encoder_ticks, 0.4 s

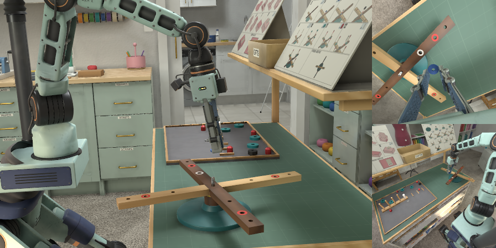R joints 64 24 47 100 -20 55 6, 492 -222 896, 16 -4 -99, 28 96 1, 27. Torso joints 200. Base. Camera 336 -1324 1204, 7 97 -22, 100 -8 -4
2772,2318,2580,3189,1824,2671,2115,27,200,0,0,2048

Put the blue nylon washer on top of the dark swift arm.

2853,2381,2558,3129,1805,2675,2006,16,200,0,0,2048
